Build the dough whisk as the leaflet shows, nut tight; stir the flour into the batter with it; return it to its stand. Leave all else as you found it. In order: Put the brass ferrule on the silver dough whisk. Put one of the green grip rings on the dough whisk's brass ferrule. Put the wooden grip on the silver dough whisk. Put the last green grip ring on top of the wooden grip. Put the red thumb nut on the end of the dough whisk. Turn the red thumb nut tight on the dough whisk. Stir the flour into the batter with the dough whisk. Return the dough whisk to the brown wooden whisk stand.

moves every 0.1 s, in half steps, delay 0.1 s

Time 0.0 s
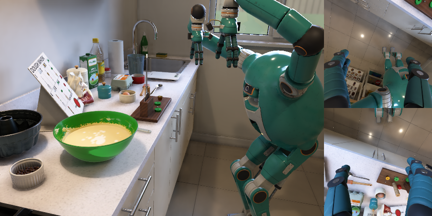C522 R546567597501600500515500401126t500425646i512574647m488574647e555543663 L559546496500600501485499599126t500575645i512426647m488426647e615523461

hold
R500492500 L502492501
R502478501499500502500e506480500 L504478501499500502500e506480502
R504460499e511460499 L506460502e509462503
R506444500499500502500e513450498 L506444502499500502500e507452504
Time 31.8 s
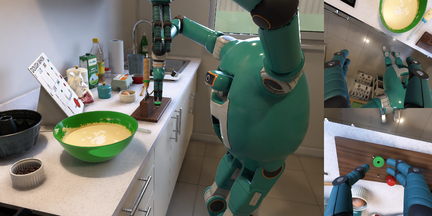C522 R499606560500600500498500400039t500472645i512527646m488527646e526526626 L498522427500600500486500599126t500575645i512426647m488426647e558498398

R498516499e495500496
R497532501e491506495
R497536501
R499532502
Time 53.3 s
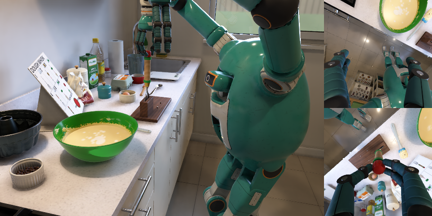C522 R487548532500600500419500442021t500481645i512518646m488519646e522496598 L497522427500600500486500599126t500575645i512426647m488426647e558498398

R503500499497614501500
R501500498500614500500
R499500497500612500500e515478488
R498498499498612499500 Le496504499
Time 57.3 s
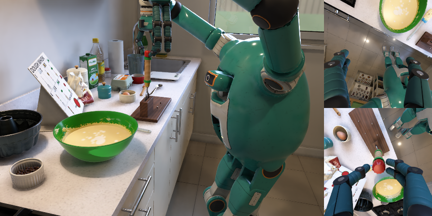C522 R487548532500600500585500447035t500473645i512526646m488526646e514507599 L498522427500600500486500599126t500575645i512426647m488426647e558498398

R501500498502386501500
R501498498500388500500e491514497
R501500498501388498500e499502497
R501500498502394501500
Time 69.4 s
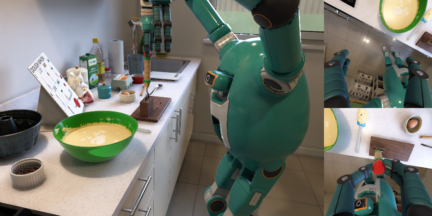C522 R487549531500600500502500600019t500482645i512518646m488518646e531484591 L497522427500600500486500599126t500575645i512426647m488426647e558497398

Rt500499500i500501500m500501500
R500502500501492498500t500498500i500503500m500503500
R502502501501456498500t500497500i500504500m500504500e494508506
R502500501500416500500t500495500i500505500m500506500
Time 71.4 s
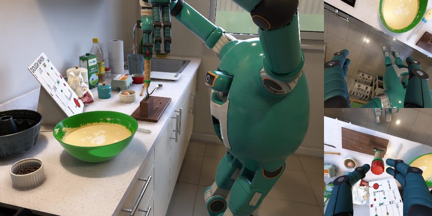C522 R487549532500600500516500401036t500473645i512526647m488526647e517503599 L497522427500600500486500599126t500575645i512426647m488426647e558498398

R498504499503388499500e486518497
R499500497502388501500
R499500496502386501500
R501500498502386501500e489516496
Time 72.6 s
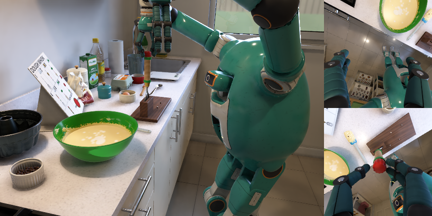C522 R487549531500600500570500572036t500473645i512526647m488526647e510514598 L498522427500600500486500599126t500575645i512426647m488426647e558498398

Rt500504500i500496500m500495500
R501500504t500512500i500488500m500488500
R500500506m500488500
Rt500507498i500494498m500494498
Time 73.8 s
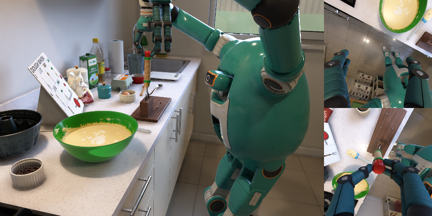C522 R487549532500600500599500512019t500482645i512519646m488517646e512512599 L498522427500600500486500599126t500575645i512426647m488426647e558498398

R500498500498616499500t500524488i500479491m500483493
R500500500497616501500t500525487i500478491m500482493e514480503
R502498501499616502500
R502498501500616500500e516476501
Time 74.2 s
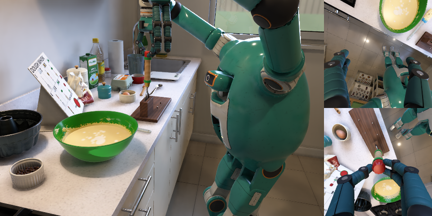C522 R487549532500600500573500432019t500482644i512519646m488516646e514507599 L498522427500600500486500599126t500575645i512426647m488426647e558498398

R502500501498616499500
R502498501499616502500
R502498501499616502500e515478499
R502500501498614499500
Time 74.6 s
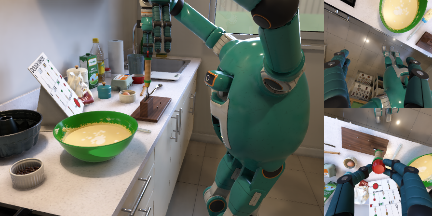C522 R487549532500600500495500400019t500482644i512519646m488516646e517503599 L497522427500600500486500599126t500575645i512426647m488426647e558498398

R502500501498614499500e518476498
R502500501500616500500
R503500499500616500500t500520491i500482493m500487495
R501500498500616500500t500517493i500484494m500489496e511480491
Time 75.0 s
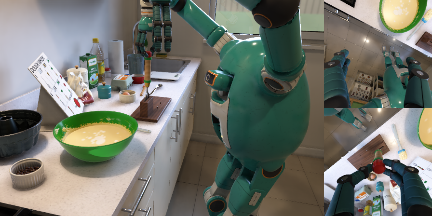C522 R487549532500600500421500439019t500482644i512519646m488516646e521498598 L498522427500600500486500599126t500575645i512426647m488426647e559497398

R501500498500612500500
R501500498500590500500e513480492
R503500499500568500500t500519491i500483493m500487495
R502500501500558500500t500520491i500482493
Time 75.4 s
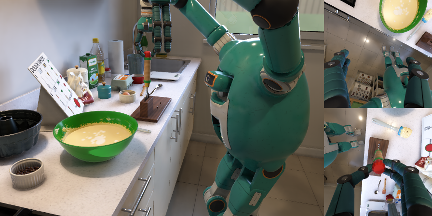C522 R487549532500600500400500508019t500482645i512519646m488517646e523493597 L498522427500600500486500599126t500575645i512426647m488426647e558498398

R501500498500554500500t500523489i500480492m500484494
R499500497500554500500t500525487i500478491m500482493
R500500500498556499500e510486495
R500500500498556499500
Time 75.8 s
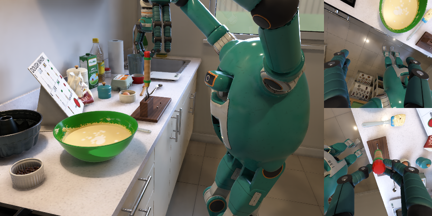C522 R487549531500600500412500548019t500482644i512519646m488517646e525491596 L497522427500600500486500599126t500575645i512426647m488426647e558498398

R501500498499552502500m500482492
R500500500500540500500
R500500500500528500500
R500500500500520500500
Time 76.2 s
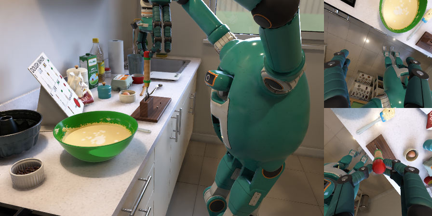C522 R487549531500600500433500574019t500482644i512519646m488516645e527489595 L497522427500600500486500599126t500575645i512426647m488426647e558498398

R501500498500518500500
R501500498498520499500
R500500500498520499500
R500500500500520500500
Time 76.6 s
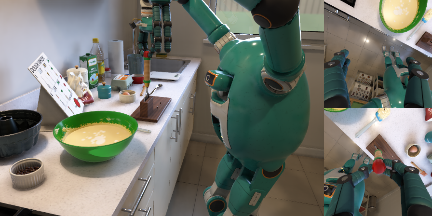C522 R487549531500600500443500582019t500482644i512519646m488516645e527488594 L497522427500600500486500599126t500575645i512426647m488426647e558498398

R500500500500520500500i500477490m500484494
R500500500498520499500e508492496
R502500501498520499500
R502500501500520500500
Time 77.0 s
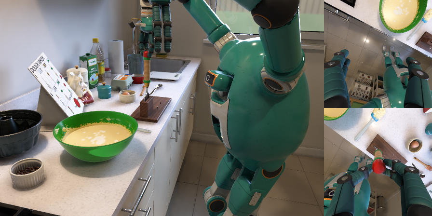C522 R487549531500600500455500589019t500482644i512519646m488516645e528487594 L497522427500600500486500599126t500575645i512426647m488426647e558498398

R500500500500518500500
R500500500500512500500
hold
hold
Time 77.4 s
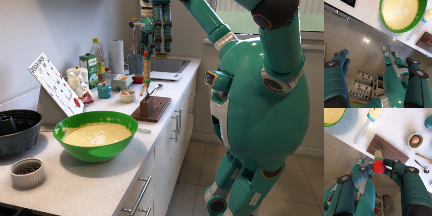C522 R487549531500600501464499593019t500482644i512520646m488516646e529486593 L498522427500600500486500599126t500575645i512426647m488426647e558498398

R500500500500500500500
hold
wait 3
R500502500500500500500t500518492i500483493m500488495
R500502500500496500500t500505498i500495499m500496499
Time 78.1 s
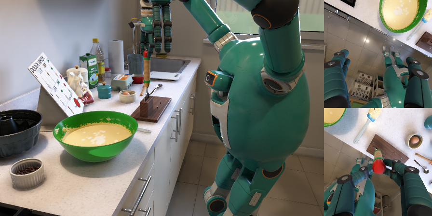C522 R487549531500600501463499593019t500482644i512520646m488516646e529486593 L497522427500600500486500599126t500575645i512426647m488426647e558498398

Rt500499500i500501500m500501500
Rt500498500i500502500m500502500
Rt500497500i500503500m500504500
R500502500500494500500t500496500i500504500m500506500
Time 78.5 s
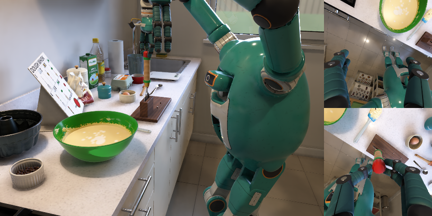C522 R487549531499600501461499592023t500480644i512522646m488518646e528487593 L498522427500600500486500599126t500575645i512426647m488426647e558498398

R500508500500464500500t500488501i500510500m500511501
R500514500501430498500t500490501i500507500m500510501
R499520502501412498500i500505500e482522511
R499520502501406498500e484520511
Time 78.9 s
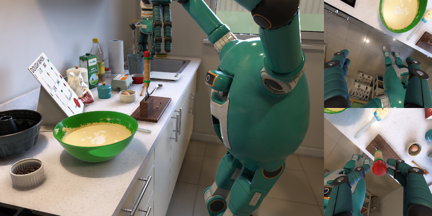C522 R487551531500600501438499578041t500471645i512529647m488527646e526489594 L498522427500600500486500599126t500575645i512426647m488426647e558498398

R500520500501404498500m500502500e484522511
R500520500502404501500
R500520500500404500500
R499518502501404498500
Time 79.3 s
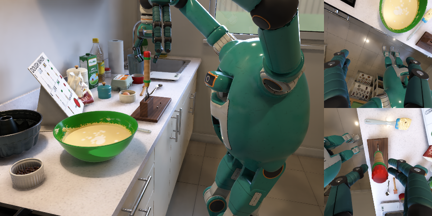C522 R487556532500600501402500518045t500468645i512531647m488531647e523494597 L497522427500600500486500599126t500575645i512426647m488426647e558498397

R499522502503406499500e485522506
R500522500503406499500e487520506
R500520500500404500500e489520507
R499526502501404498500e484528509
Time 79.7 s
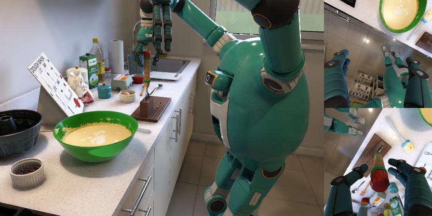C522 R487559532499600501414500449045t500468645i512531647m488531647e520499599 L498522427500600500486500599126t500575645i512426647m488426647e559497398

R500516500500406500500e489522509
R499520502501412498500e485524506
R500510500500446500500
R500502500500482500500
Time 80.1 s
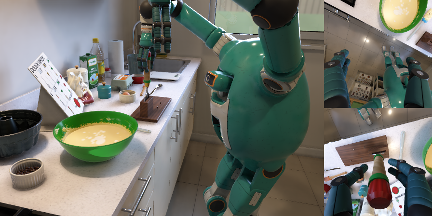C522 R487565532500600500467500406045t500468645i512531647m488531647e516505600 L497523427501600500486500599126t500575645i512426647m488426647e558498398

hold
R500500500500500500500
Rt500504500i500496500m500496500
Rt500512500i500488500m500488500
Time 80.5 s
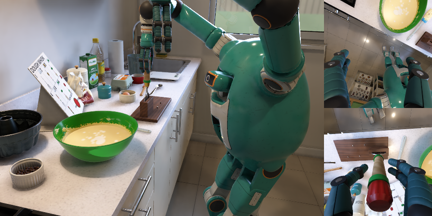C522 R487565532500600500475500403045t500469645i512531647m488531647e516505601 L498522427500600500486500599126t500575645i512426647m488426647e558498398

Rt500512500i500488500m500488500
Rt500512500i500488500m500488500
Rt500503499i500498499m500498499
Rt500511496i500492497m500491497
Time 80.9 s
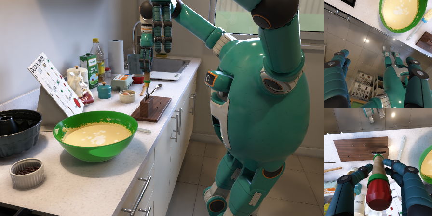C522 R487565532500600500475500403020t500481646i512518647m488519647e516505601 L498522427500600500486500599126t500575645i512426647m488426647e558498398

Rt500518492i500486495m500485494
Rt500519492i500485495m500484494
Rm500484494
Rt500518492
R500496500
R500478500
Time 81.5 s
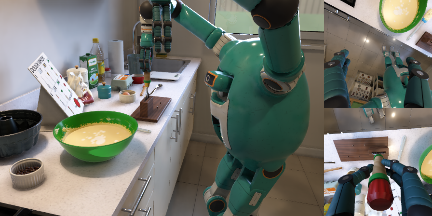C522 R487565532500600500475500403015t500484644i512516645m488517646e516505601 L498522427500600500486500599126t500575645i512426647m488426647e558498398

R501456498
R501434498
R503422499t500519491i500485494m500484494
R499418496499500502500t500522489i500483493m500481493e514470484
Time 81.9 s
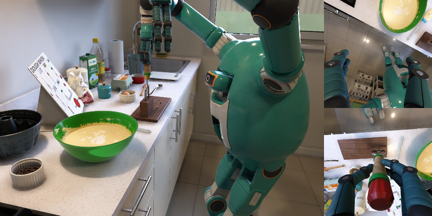C522 R487554532500600500475500403015t500484644i512516646m488517646e517503600 L498522427500600500486500599126t500575645i512426647m488426647e558498398

R496422486497500503500t500525487i500481492m500479491e510470476
R487438458494500506500i500480492m500478491e500474458
R475460424492500510500t500525487e489482439
R466472400489500513500e484484423
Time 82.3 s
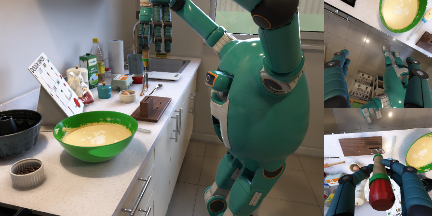C522 R485540525497600497475496403015t500484644i512515646m488517646e519497595 L498522427500600500486500599126t500575645i512426647m488426647e558498398

R464486389489500513500e482492416
R463496386489500513500e480500411
R461496383487500514500e487502413
R463504386487500514500e488510411
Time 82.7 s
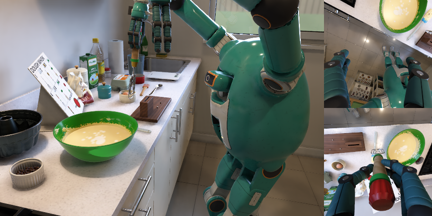C522 R476537501487599489476486404015t500484644i512515646m488517646e515495576 L497522427500600500486500599126t500575645i512426647m488426647e558498398

R463508386486500516500e492512411
R465512391487500514500e497516415
R466518400489500513500e499522422
R473510423490500511500
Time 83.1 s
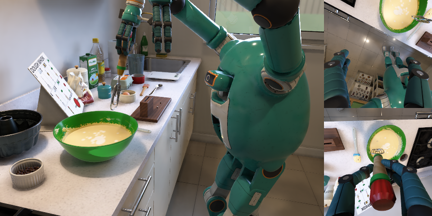C522 R469539477478595480478475406014t500484644i512515646m488517646e513498556 L498522427500600500486500599126t500575645i512426647m488426647e558498398

R483508450493500508500
R491502478
R498500493
hold
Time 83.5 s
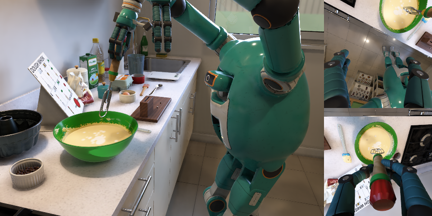C522 R465540467473594477479471407014t500484644i512515646m488517646e514501546 L498522427500600500486500599126t500575645i512426647m488426647e558498398

hold
hold
hold
R492518504
R485540508
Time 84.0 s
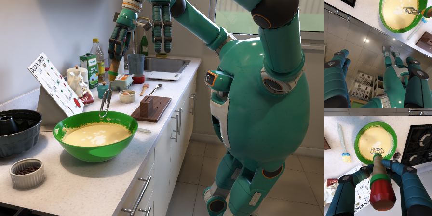C522 R465541467473593477479471407014t500484644i512515646m488517646e514501546 L498522427500600500486500599126t500575645i512426647m488426647e558498398

R473564510
R465576511i500480490e476532515
R461580514e477534513
R461572514e480536510
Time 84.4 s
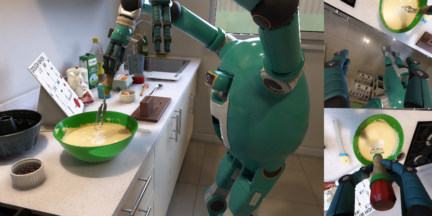C522 R459556469473594477479471407014t500484644i512515646m488516646e509507549 L497522427500600500486500599126t500575645i512426647m488426647e558498398

R467554510e485530506
R472540503
R471522473
R473504442
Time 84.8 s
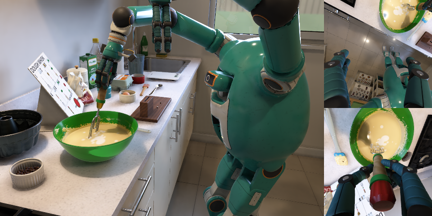C522 R451567471474594477479471407014t500484644i512515645m488516646e505514549 L497522427500600500486500599126t500575645i512426647m488426647e558498398

R496498425
R521498427
R545496441
R563498462e511474498
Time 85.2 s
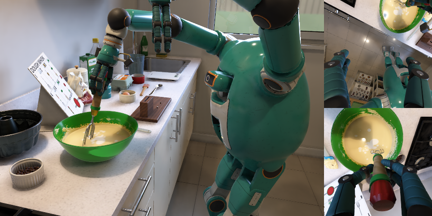C522 R452567455474594477479471407014t500484644i512515645m488516646e510520531 L497522426500600500486500599126t500575645i512426647m488426647e558498398

R573498491e500456536
R572498518e492452561
R558498547e486456578
R539500566e486464584
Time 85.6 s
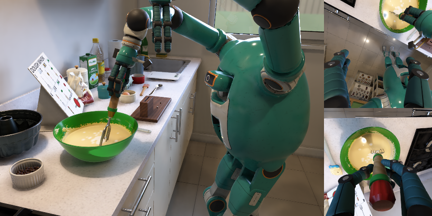C522 R467567455473593477479471407014t500484644i512515645m488516646e511513536 L497522427500600500486500599126t500575645i512426647m488426647e558498398

R509498575e488478580
R481496574e489490570
R454500561e488506549
R436500540e487520521
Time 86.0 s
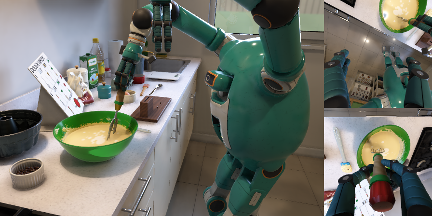C522 R468567471473593476479470407014t500484644i512515645m488516646e508507553 L498522427500600500486500599126t500575645i512426647m488426647e558498398

R425498509e489528484
R426498481e494534449
R442500453e502538420
R463496435e516536402
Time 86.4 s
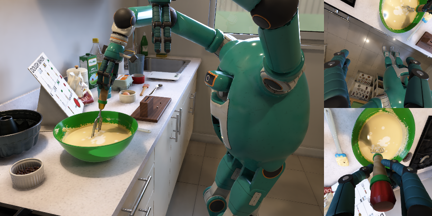C522 R452567471474594477478471407014t500484644i512515645m488516646e505513551 L497522427500600500486500599126t500575645i512426647m488426647e558498398

R493498426e526530403
R521496425e531516420
R548500438e522498459
R564498460e511478499
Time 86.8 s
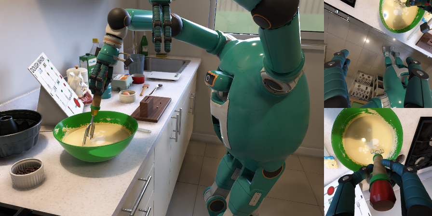C522 R452567456474594477479471407014t500484644i512515645m488516646e510520531 L497522426500600500486500599126t500575645i512426647m488426647e558498398

R571494490e499460535
R572498518e492452561
R558502547e486456578
R539498566e488462585
